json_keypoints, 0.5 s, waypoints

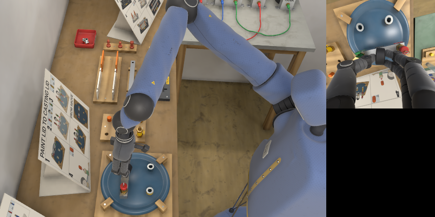R 657 100 143, 0 0 -100, 10 99 0, 17, tips 0 -22 175, 15 18 178, -15 18 178. Base. Camera 467 826 1389, 6 -63 -77, -98 -19 7
{"arm": {"points": [657.6, 99.7, 262.8, 655.4, 81.7, 142.8, 659.2, 119.0, 142.9], "thumb": [0.0, -21.7, 175.5], "index": [15.2, 18.3, 177.6], "middle": [-15.2, 18.3, 177.6]}, "base": [0.0, 0.0, 0.000]}

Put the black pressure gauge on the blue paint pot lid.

{"arm": {"points": [658.7, 97.3, 264.1, 649.2, 92.0, 144.0, 668.6, 104.3, 144.2], "thumb": [0.0, 5.4, 162.6], "index": [15.2, -3.1, 168.8], "middle": [-15.2, -3.2, 168.8]}, "base": [0.1, -0.1, 0.000]}
